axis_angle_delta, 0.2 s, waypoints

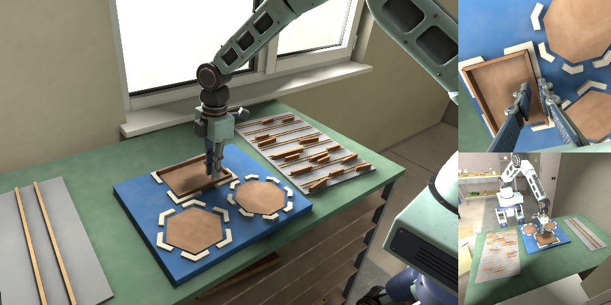R 559 183 80, 0 0 -100, -100 10 0, 17. Base. Camera -1 645 620, 61 -57 -55, -66 -75 4

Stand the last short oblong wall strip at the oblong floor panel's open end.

position: -1.0 -16.7 0.9; rotation: 0.07 0.05 -1.00 4.2; gripper: 1.6
base: 0.0 0.0 0.0
